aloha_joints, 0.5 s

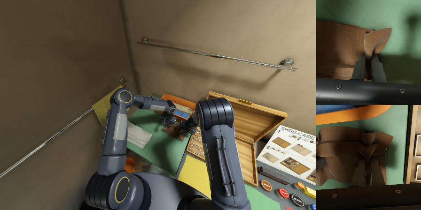R joints -37 61 -39 96 49 37 -10, 502 -50 21, 7 25 -97, -25 -93 -26, 10. L joints 6 64 31 82 -58 59 36, 534 69 15, 0 -1 -100, 27 96 -1, 11. Torso joints 579. Base. Head 15 45. Camera 52 21 736, 68 18 -71, 26 -97 0
[0.100, 1.119, 0.535, 1.436, -1.012, 1.024, 0.620, 0.10, -0.653, 1.067, -0.681, 1.673, 0.848, 0.650, -0.178, 0.09, 0.579, 0.000, 0.000, 0.000, 0.260, 0.787]

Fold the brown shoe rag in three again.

[0.164, 1.090, 0.599, 1.440, -0.936, 1.028, 0.546, 0.07, -0.691, 1.053, -0.722, 1.673, 0.851, 0.689, -0.164, 0.07, 0.579, 0.000, 0.000, 0.000, 0.263, 0.786]
